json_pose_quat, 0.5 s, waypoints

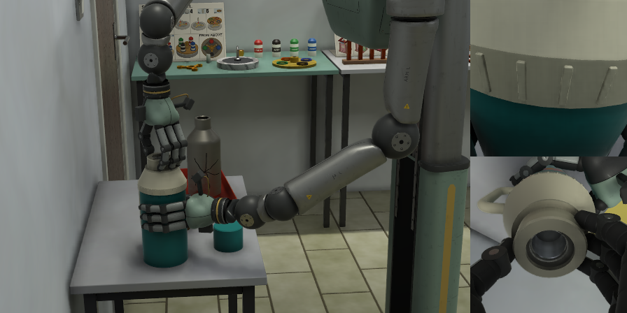R 572 12 249, 0 1 -100, -47 88 1, 57, tips 0 -37 144, 23 31 146, 0 39 147, -23 29 146. L 581 3 125, 81 -58 -9, -59 -81 0, 92, tips 0 56 145, 23 -54 147, 0 -54 146, -23 -55 146. Base. Camera 838 1660 801, -25 -92 -31, -96 26 -2
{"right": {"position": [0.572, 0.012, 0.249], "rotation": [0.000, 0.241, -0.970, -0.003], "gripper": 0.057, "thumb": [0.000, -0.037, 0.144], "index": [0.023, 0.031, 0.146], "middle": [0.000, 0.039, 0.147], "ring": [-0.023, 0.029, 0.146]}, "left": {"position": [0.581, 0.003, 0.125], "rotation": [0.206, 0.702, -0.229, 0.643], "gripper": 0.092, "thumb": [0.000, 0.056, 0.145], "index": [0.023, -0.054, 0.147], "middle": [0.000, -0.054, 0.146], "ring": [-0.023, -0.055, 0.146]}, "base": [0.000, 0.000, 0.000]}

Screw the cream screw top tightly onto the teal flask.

{"right": {"position": [0.570, 0.013, 0.248], "rotation": [-0.001, -0.249, -0.968, -0.003], "gripper": 0.042, "thumb": [0.000, -0.004, 0.134], "index": [0.023, 0.017, 0.143], "middle": [0.000, 0.017, 0.143], "ring": [-0.023, 0.016, 0.143]}, "left": {"position": [0.582, 0.002, 0.125], "rotation": [0.206, 0.703, -0.228, 0.641], "gripper": 0.078, "thumb": [0.000, 0.025, 0.144], "index": [0.023, -0.037, 0.148], "middle": [0.000, -0.037, 0.147], "ring": [-0.023, -0.036, 0.147]}}
